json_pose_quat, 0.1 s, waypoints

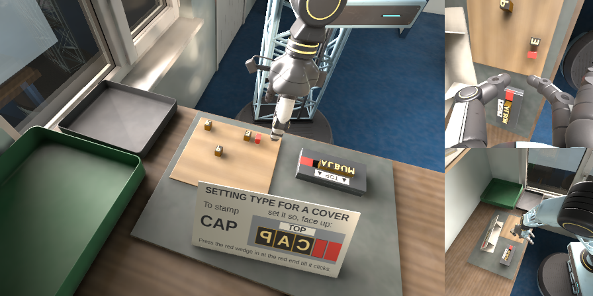R 523 -237 105, 23 -11 -97, -94 24 -25, 29, tips 0 -27 176, 30 121 161, 0 25 178, -30 124 157. Camera 928 -389 568, -59 3 -81, 3 100 1
{"arm": {"position": [0.523, -0.237, 0.105], "rotation": [0.059, -0.606, 0.785, -0.115], "gripper": 0.029, "thumb": [0.000, -0.027, 0.176], "index": [0.030, 0.121, 0.161], "middle": [0.000, 0.025, 0.178], "ring": [-0.030, 0.124, 0.157]}}

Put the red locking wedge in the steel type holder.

{"arm": {"position": [0.509, -0.264, 0.093], "rotation": [0.015, -0.619, 0.784, -0.036], "gripper": 0.030, "thumb": [0.000, -0.028, 0.176], "index": [0.030, 0.125, 0.157], "middle": [0.000, 0.024, 0.178]}}
